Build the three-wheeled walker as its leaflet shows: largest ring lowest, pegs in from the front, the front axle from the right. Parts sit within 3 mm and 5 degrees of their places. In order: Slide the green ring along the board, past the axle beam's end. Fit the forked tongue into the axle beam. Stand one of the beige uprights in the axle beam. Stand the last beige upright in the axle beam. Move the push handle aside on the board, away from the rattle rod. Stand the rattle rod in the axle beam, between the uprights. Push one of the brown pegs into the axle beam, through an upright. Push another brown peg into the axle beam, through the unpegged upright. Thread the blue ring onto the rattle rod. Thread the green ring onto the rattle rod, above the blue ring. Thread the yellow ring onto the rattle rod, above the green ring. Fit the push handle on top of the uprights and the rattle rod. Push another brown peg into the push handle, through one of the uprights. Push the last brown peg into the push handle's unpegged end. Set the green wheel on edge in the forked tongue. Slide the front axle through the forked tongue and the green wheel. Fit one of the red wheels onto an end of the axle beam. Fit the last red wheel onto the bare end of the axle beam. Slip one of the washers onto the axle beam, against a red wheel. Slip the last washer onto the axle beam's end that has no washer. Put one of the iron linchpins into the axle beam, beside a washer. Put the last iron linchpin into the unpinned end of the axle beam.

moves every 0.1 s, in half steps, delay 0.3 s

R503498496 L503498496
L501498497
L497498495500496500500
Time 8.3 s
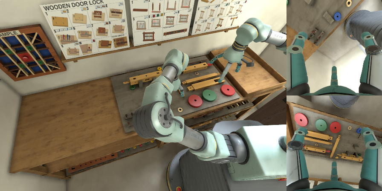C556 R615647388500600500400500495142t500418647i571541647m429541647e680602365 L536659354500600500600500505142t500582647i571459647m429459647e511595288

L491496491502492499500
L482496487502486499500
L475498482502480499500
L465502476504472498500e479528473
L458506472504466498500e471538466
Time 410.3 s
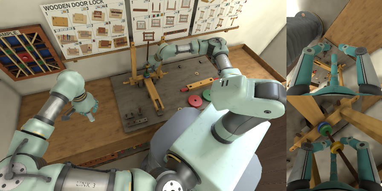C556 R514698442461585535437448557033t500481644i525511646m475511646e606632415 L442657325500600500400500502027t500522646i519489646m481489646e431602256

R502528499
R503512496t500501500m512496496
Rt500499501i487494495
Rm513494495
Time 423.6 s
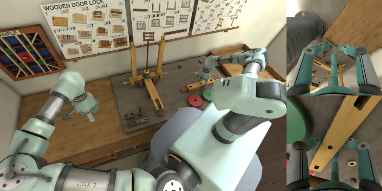C556 R624736439500600500464500593045t500461647i522516645m480516644e656632395 L442657326500600500400500502027t500522646i519489646m481489646e431602256

R500476496 L502498508505504504500
R499454498 L506500520512510510500
R496430500i489492494m510491494 L509504534519516515500
R474418502 L512506548527522522500
R442418506497500499500 L513506559531524524500
R406424511i494491497m507489496 L515506562534526525500
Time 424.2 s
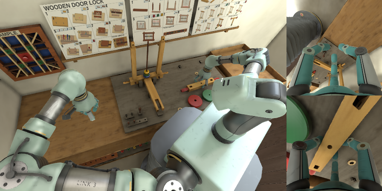C556 R624733438500600500464500593045t500460647i523515645m480515644e658630393 L443657328497600503400497505027t500522646i519489646m481489646e431604257

R385426513 L516508564535526527500
R378426513497502499500 L515510562535528527500
R378420508497502499500i496489497m505488496 L517512559535528527500
R381414502497502499500 L521512557535528527500
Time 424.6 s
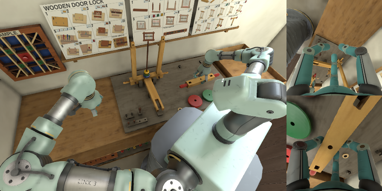C556 R615721440500600499464501593042t500461647i518517643m483517643e656629395 L445659338486597520403482517027t500522646i519489646m482489646e430609259

R385408497497500499500 L522512554535528527500
R388402494497500499500 L524512553535528527500
R392398492497500499500e426478544 L525514552535528527500
R393394491497502499500i497489497m504487496 L527514551533528528500
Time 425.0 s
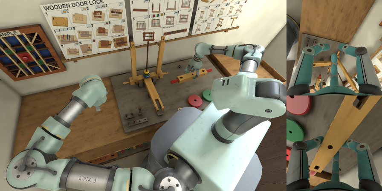C556 R596709441501600497465503594042t500461647i518516643m483517643e647629401 L447661349477588540410464526027t500522646i519489646m482489646e430616262

R399392488 L528516549534528530500
R401390484 L531514545534528530500
R405388482 L534514543533528528500
R407386481 L538512541533528528500
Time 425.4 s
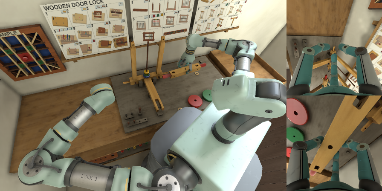C556 R578693441501600496465504594042t500461647i518516643m483516643e637625407 L451663358472575559422446531027t500522646i519489646m482489646e430626264

R407384481 L538512539533528528500
R408384481498502501500 L539510536533530528500
R408382481i497488497m504486496 L542508532533530528500
R409382482 L544504529533530528500
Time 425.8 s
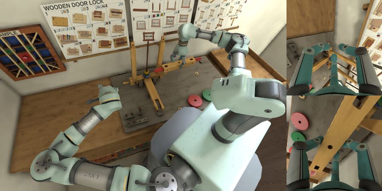C556 R563676439501600496466505594042t500461647i518516643m483516643e625618412 L456665367472559576437429531027t500522646i519489646m482489646e431638266

R409382482 L550502526533530528500
R409384487502502499500 L554498521531530529500
R409384489 L557494518531530529500
R405386496504502500500 L561488513531530529500
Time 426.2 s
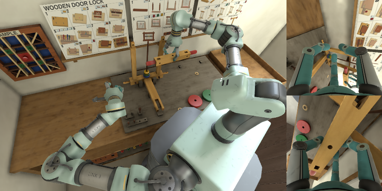C556 R548658436501600495467505594042t500461647i518516643m483516643e611608413 L463666373478541589453416527027t500522646i519489646m482489646e433648265

R402392502i498488497m503486496 L565480507531532529500
R397404516505502502500 L569474502530532527500
R400422533505502502500 L572466496530532527500
R403444544506502503500 L577458491529530525500
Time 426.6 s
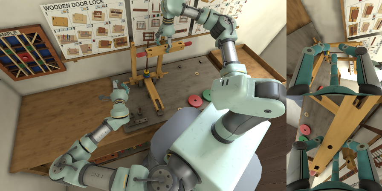C556 R533641436501600496468504594042t500461647i518516643m483516643e595595411 L472665376488522597471406518027t500522646i519489646m482489646e435655265

R419466547 L584448483526530524500
R438484542505500502500 L585444480526530523500
R467494527i499488498m502486497 L573446480521526518500
R488498511 L557458484516520514500
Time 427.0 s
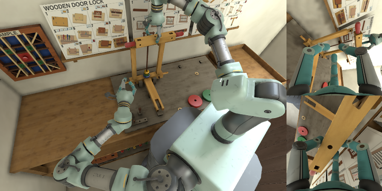C556 R517629441500600498469502595042t500461647i518516643m483516643e572590405 L484659376503506600488401506027t500522646i519489646m482489646e436658265

L535472489
hold
hold
hold
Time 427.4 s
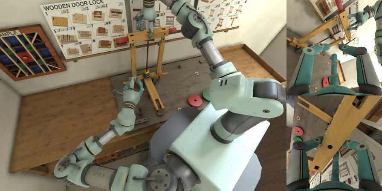C556 R510628446500600500468500595042t500461647i519516644m483516643e561591401 L495652374516496599498400496027t500522646i519489646m482489646e436658266

hold
hold
hold
Ri500488498m501485497
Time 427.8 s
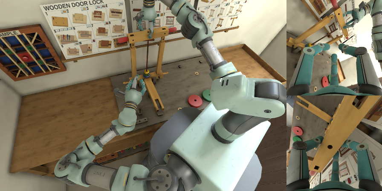C556 R511628447500600500468500595042t500461647i519516644m483516643e561591401 L497651373518495598499400495027t500522646i519489646m482489646e436657266

R508498489
hold
hold
R505496493
